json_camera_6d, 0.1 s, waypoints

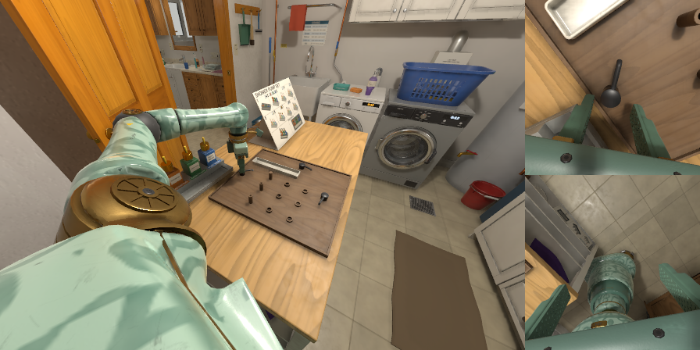R 352 159 157, 0 78 63, 57 52 -64, 110. L -89 -37 723, -1 78 63, 26 61 -75, 45. Base. Head 55 39. Camera 483, 0 -78 -63
{"right": {"position": [0.352, 0.159, 0.157], "rotation": [0.818, -0.364, 0.445, 0.575, 0.516, -0.635], "gripper": 0.110}, "left": {"position": [-0.089, -0.037, 0.723], "rotation": [0.966, -0.152, 0.206, 0.256, 0.613, -0.748], "gripper": 0.045}, "base": [0.000, 0.000, 0.000], "head": [0.959, 0.683]}

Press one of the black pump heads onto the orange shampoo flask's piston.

{"right": {"position": [0.353, 0.160, 0.157], "rotation": [0.818, -0.365, 0.445, 0.575, 0.516, -0.635], "gripper": 0.110}, "left": {"position": [-0.087, -0.035, 0.726], "rotation": [0.967, -0.153, 0.204, 0.255, 0.613, -0.748], "gripper": 0.046}, "base": [0.000, -0.001, -0.001], "head": [0.952, 0.683]}
